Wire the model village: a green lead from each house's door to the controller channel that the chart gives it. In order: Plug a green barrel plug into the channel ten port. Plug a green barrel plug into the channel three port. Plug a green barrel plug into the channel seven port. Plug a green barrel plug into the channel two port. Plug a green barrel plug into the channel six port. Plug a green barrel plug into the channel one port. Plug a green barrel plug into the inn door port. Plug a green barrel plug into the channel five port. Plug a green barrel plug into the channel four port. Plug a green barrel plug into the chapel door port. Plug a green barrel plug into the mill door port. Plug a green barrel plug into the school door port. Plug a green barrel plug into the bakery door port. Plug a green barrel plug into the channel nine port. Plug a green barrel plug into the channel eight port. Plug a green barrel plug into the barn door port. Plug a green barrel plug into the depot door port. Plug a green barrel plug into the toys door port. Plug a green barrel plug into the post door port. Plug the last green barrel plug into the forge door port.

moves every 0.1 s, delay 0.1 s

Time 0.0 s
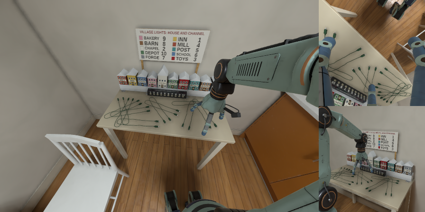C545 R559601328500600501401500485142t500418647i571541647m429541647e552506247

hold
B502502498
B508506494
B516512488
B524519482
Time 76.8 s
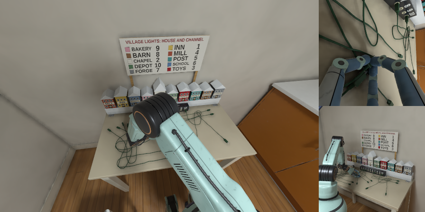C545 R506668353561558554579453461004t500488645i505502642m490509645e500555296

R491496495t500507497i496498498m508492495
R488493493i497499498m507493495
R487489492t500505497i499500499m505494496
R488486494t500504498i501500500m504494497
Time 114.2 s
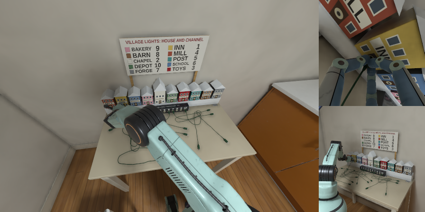C545 R430646395490544589584455531001t500488645i500500640m489506646e491567296

Rt500516491i489494491m522488485
R500501503t500505497i496498497m507495496
R500500500t500499500i501500500m498499500
R500500499t500497500i503501500m496500500
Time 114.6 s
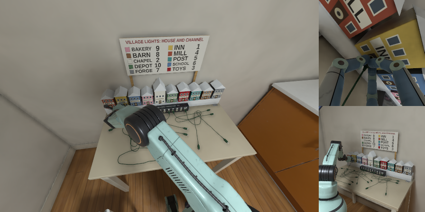C545 R430646394490544589584455531002t500487645i500500640m488508646e492566295

R500500498t500495500i505502501m495501500
Ri504502501
R501499498t500498500
R502496494499499499500i506504502
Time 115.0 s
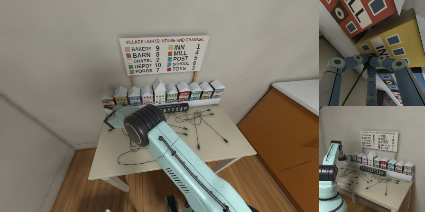C545 R430646394490543590584455531011t500482645i505502641m484508646e492566295

R505492488498499498500t500499501i509506504m499501500
R514486480497502499500i510506505
R524484475496507500500t500499501i507505504m499501500
R537485473495514501500i505503502
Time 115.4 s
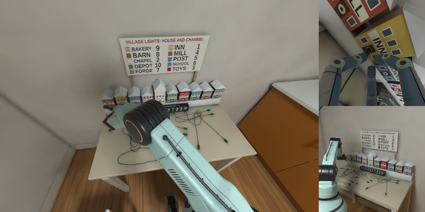C545 R436641386493547588584455530020t500481646i514508645m483509646e495555291

R547488474495521502500t500499500i503502501
R553492477495525503500
R555496480496527502500
R557500483496529501500
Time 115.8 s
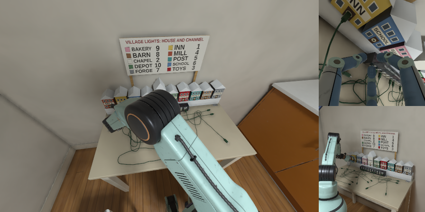C545 R459637375520553583592460503023t500480646i517510646m483510646e499545287

R558503486496531501500
R557504488497532501500
R557505489497532501500
R555507491497532500500
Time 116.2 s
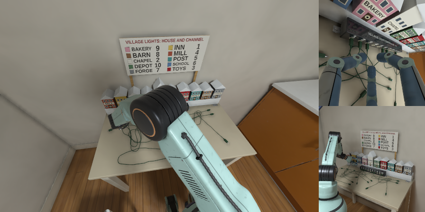C545 R485639369552557563585462464023t500480646i517510646m482510646e503544290

R554509493497533500500
R552512494497533500500
R550513494497532500500
R548514495498532499500
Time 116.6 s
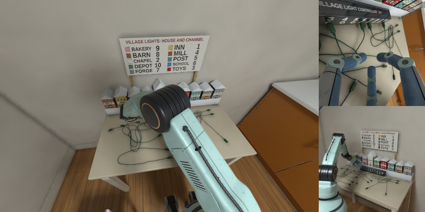C545 R509643365575559530560460431023t500480646i517510646m483510646e507549298

R547516496497531499500
R544518497497529500500
R540519498497528500500
R534521498497522499500
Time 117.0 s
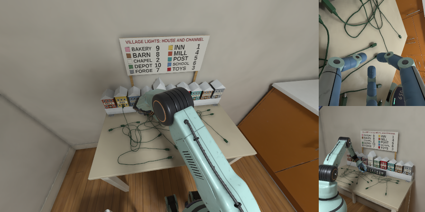C545 R528651362580559492524457413023t500480646i517510646m483510646e514560309

R527522498497515499500
R517519498497508499500
R510515499498503499500
R504508499499501499500
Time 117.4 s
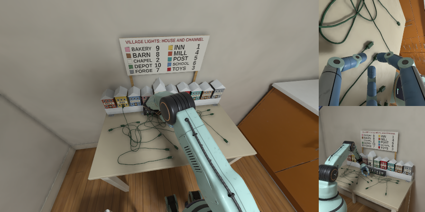C545 R536659361579557478510453413023t500480646i517510646m483510646e518568314

hold
R500500500
hold
R502500500
R513502499
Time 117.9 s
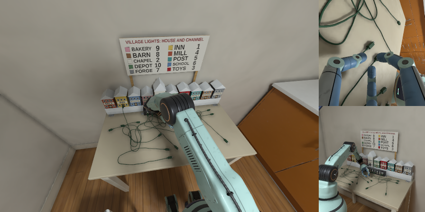C545 R537659361579557477510452413023t500480646i517510646m483510646e518569315

R524504497500501500500
R526507496500502500500
R523509497
R517512498500501500500
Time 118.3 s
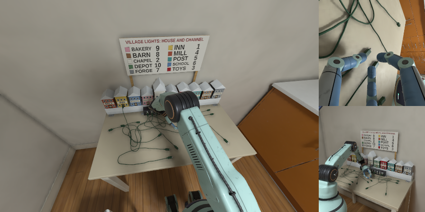C545 R547662359579557476508452413023t500480646i517510646m483510646e523567316

R512514499
R507512499500501500500
R503509499
R501505500
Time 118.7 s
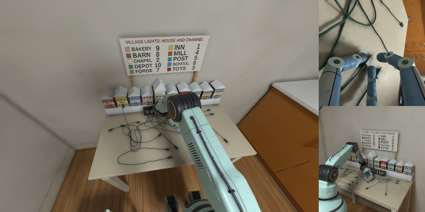C545 R551667359578557475507452412023t500481646i517510646m483510646e525570318

R500502500
Rt500498501
hold
Rt500502501i496498500m504498500
hold
R500502499t500503501i496498500m504498500
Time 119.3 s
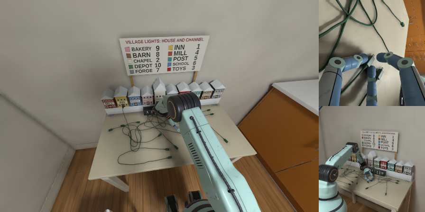C545 R551668359578557475507452412017t500484646i515509646m485508647e525570318

Rt500501500i497498499m503499499
Rt500508496i488493493m512493493
Rt500515492i480488487m521488486
Ri484490489m518488488
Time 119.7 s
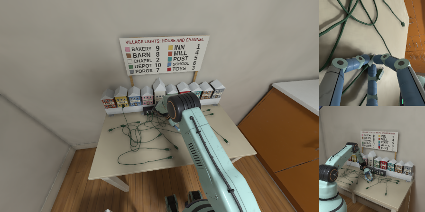C545 R551668359578557475507452412004t500488645i504502641m491508645e525570318

Rt500507497i499499500m507491496
Rt500507496i499499499m508490494
Rt500508496i498499499m509489493
Rt500507496i499499499m508489493
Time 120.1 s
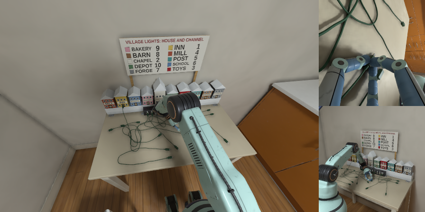C545 R551668359578557475507452412003t500488645i503502641m490508645e525570318

Ri499500500m507489494
R500499501
R499494501
R498488500
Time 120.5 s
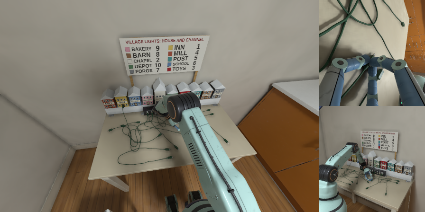C545 R551667359578557475507452412003t500487645i503502641m490508645e525569318

R497483500m506489495
R497481501
R498487501
R499496500500500500500t500506497i503502502m503490496
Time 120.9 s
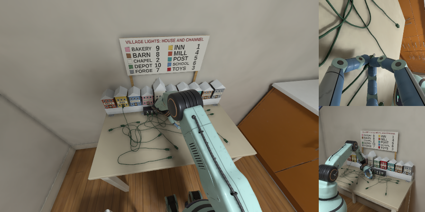C545 R549660359578557475507452412004t500487645i503502641m489507645e525565316

Rt500505498i505503503m502492497
Ri503502502m502493498
Ri501500500m504494497
Ri498499499m505493497
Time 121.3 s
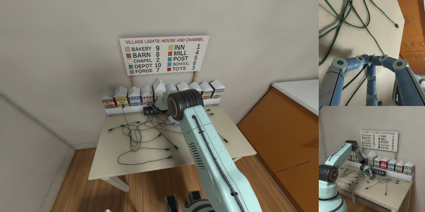C545 R549660359578557475507452412007t500487645i506504643m487506646e525565316

R499494500501500500500t500507497i497498498m507492495
R498487500502499500500t500508497i496498498m508491495
R496483500502492498500
R493482500502485494500t500508496
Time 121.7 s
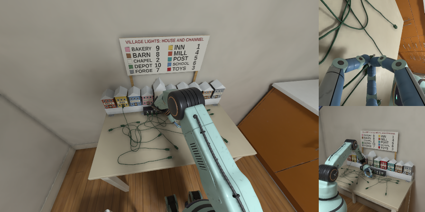C545 R548655359580557481511454412004t500487646i503502641m488506646e524560314

R490484500502479491500
R488488500502475489500
R488491500502473490500
R488493500501472491500
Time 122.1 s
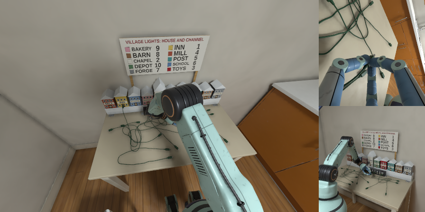C545 R544649361589545513535454419004t500487645i503502641m488507646e518553307

R488495501500472492500
R488496501499472493500
R488497502499472494500
R487498503499471496500
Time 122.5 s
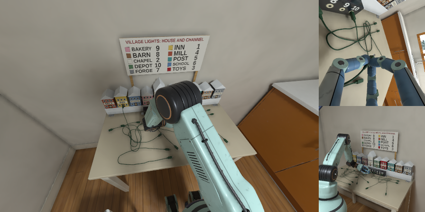C545 R539647363579536550561448440004t500487645i503502641m488507646e515547301

R486499504498471498500
R486500505498471500500
R485502507497471502500t500509496i498498499m510489493
R484504509496471503500t500511494i495497497m513488491
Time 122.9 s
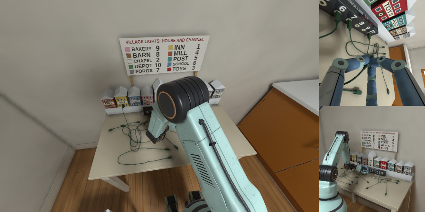C545 R531647366551537578580446473003t500488645i502502641m488507646e518541298

R482507511496471504500t500513493i493496495m516486489
R481511514495470506500t500515491i492495493m518485487
R481515519495471506500t500517490i490494492m519484485
R482519522495473506500t500518490i490494492m520483485
